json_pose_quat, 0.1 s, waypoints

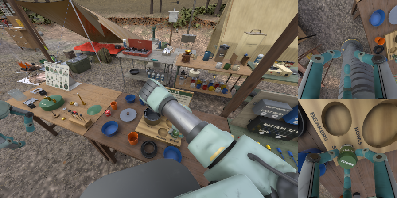R 415 -308 78, 0 0 -100, 10 -100 0, 47, tips 0 -32 146, 27 15 145, -28 16 146. L 353 331 463, 0 0 -100, 86 -50 0, 40, tips 0 28 147, 24 -14 147, -24 -14 147. Base. Head -15 42. Camera 106 -19 758, 71 -19 -67, -26 -97 0
{"right": {"position": [0.415, -0.308, 0.078], "rotation": [0.002, -0.999, -0.049, 0.000], "gripper": 0.047, "thumb": [0.000, -0.032, 0.146], "index": [0.027, 0.015, 0.145], "middle": [-0.028, 0.016, 0.146]}, "left": {"position": [0.353, 0.331, 0.463], "rotation": [0.001, -0.867, -0.499, 0.001], "gripper": 0.040, "thumb": [0.000, 0.028, 0.147], "index": [0.024, -0.014, 0.147], "middle": [-0.024, -0.014, 0.147]}, "base": [0.000, 0.000, 0.000], "head": [-0.260, 0.735]}

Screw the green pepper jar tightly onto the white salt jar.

{"right": {"position": [0.415, -0.308, 0.080], "rotation": [0.000, -0.999, -0.050, -0.002], "gripper": 0.053, "thumb": [0.000, -0.034, 0.146], "index": [0.029, 0.016, 0.145], "middle": [-0.029, 0.017, 0.146]}, "left": {"position": [0.353, 0.330, 0.464], "rotation": [0.001, -0.869, -0.494, 0.002], "thumb": [0.000, 0.027, 0.147]}}
